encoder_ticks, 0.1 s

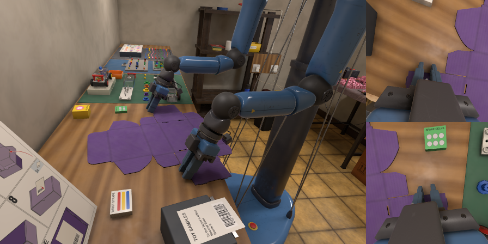R joints 1 1 92 1 -67 -1, 541 -221 17, 43 0 -90, 1 -100 0, 20. L joints 0 1 92 0 -67 -1, 543 217 17, 44 0 -90, 0 -100 0, 20. Torso joints 756. Base. Camera 752 641 441, -35 -80 -48, -93 37 7
2059,2064,3092,2056,1280,2032,20,2052,2064,3090,2051,1285,2041,20,756,0,0,2048

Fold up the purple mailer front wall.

2060,2063,3090,2056,1275,2033,20,2051,2064,3087,2049,1279,2040,20,756,0,0,2048
